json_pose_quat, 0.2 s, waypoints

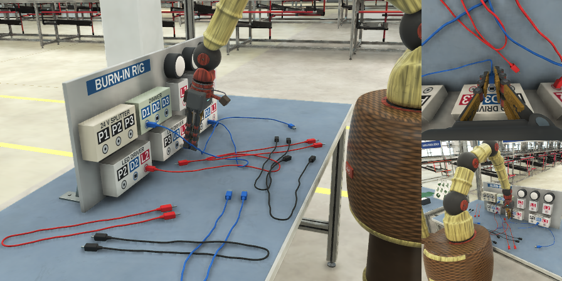R 638 -208 51, 20 -8 -98, 38 92 0, 14. Camera 572 1162 558, 1 -94 -35, -100 1 -4
{"arm": {"position": [0.638, -0.208, 0.051], "rotation": [0.109, 0.193, 0.975, -0.022], "gripper": 0.014}}

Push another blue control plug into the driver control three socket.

{"arm": {"position": [0.650, -0.213, 0.051], "rotation": [0.107, 0.196, 0.975, -0.023], "gripper": 0.000}}
